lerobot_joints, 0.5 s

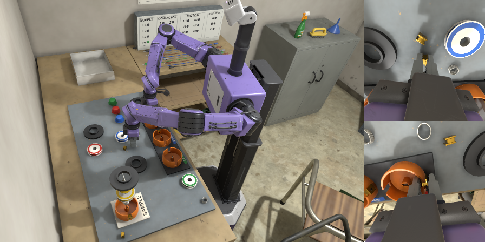R joints 109 41 64 117 -58 -85 86, 424 -118 55, 0 0 -100, 20 -98 0, 21. L joints 112 17 53 87 -44 -74 73, 531 73 39, 0 0 -100, -6 -100 0, 11. Torso joints 744. Base. Camera 594 1008 1078, -22 -70 -68, -97 22 9
{"right_j1.pos": 108.7, "right_j2.pos": 40.5, "right_j3.pos": 64.4, "right_j4.pos": 117.2, "right_j5.pos": -58.1, "right_j6.pos": -85.4, "right_j7.pos": 85.5, "right_grip.pos": 22, "left_j1.pos": 112.0, "left_j2.pos": 17.4, "left_j3.pos": 52.5, "left_j4.pos": 87.0, "left_j5.pos": -44.0, "left_j6.pos": -74.1, "left_j7.pos": 73.5, "left_grip.pos": 11, "t1.pos": 743.8, "forward.pos": 0.0, "left.pos": 0.0, "turn_left.pos": 0.0}

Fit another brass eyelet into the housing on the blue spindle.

{"right_j1.pos": 110.4, "right_j2.pos": 41.9, "right_j3.pos": 68.0, "right_j4.pos": 116.4, "right_j5.pos": -52.9, "right_j6.pos": -91.1, "right_j7.pos": 76.8, "right_grip.pos": 21, "left_j1.pos": 129.7, "left_j2.pos": 27.5, "left_j3.pos": 50.3, "left_j4.pos": 115.1, "left_j5.pos": -43.0, "left_j6.pos": -72.0, "left_j7.pos": 94.9, "left_grip.pos": 0, "t1.pos": 744.3, "forward.pos": 0.2, "left.pos": 0.0, "turn_left.pos": 0.0}
